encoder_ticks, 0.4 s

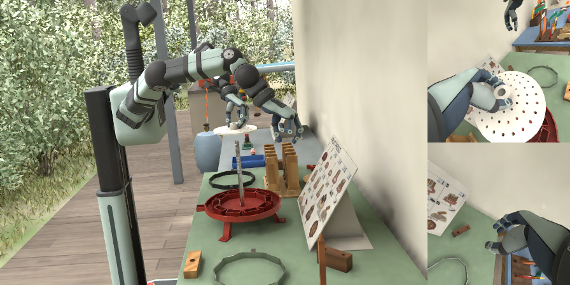R joints 139 50 33 57 56 -18 -59, 573 -550 386, 1 1 -100, 92 -39 0, 30, tips 13 18 105, 20 61 105, 5 61 105, -8 33 56. L joints 125 -4 76 90 37 -4 -3, 426 -232 372, -23 -40 -89, -87 50 0, 27, tips 13 -19 104, 20 -58 105, 6 -59 105, -8 -36 47. Torso joints 755. Base. Camera 466 -1730 686, -8 97 -24, 99 5 -10
3630,2620,2419,2694,2682,1839,1373,30,13,18,105,20,61,105,5,61,105,-8,33,56,3468,1998,2914,3072,2470,2002,2018,27,13,-19,104,20,-58,105,6,-59,105,-8,-36,47,755,0,0,2048

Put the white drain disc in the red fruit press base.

3631,2621,2420,2695,2682,1840,1373,30,13,18,105,20,61,105,5,61,105,-8,33,56,3444,1969,2897,3056,2454,2028,2017,12,15,-37,99,19,-49,103,5,-50,102,-8,-35,47,756,0,0,2048
